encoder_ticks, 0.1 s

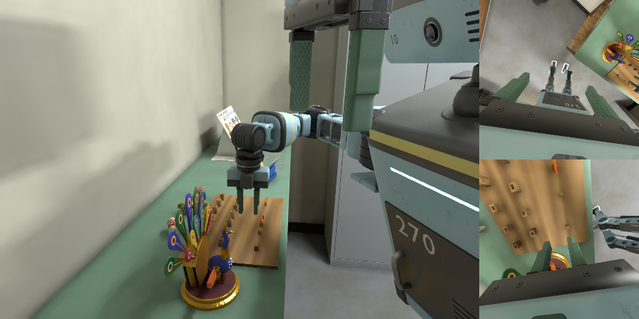R joints 110 93 -90 130 90 -90 -32, 322 -423 135, 0 1 -100, -93 36 0, 32. L joints 151 23 -81 88 -50 113 -103, 365 94 486, 0 0 -100, 0 -100 0, 110. Torso joints 463. Base. Camera 503 379 525, -18 -94 -28, -98 20 -1
3299,3104,1021,3524,3078,1027,1683,32,3763,2313,1125,3049,1482,3335,871,110,463,0,0,2048

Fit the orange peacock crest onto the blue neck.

3288,3189,978,3511,3045,1066,1585,32,3761,2313,1124,3050,1481,3334,870,110,464,0,0,2048
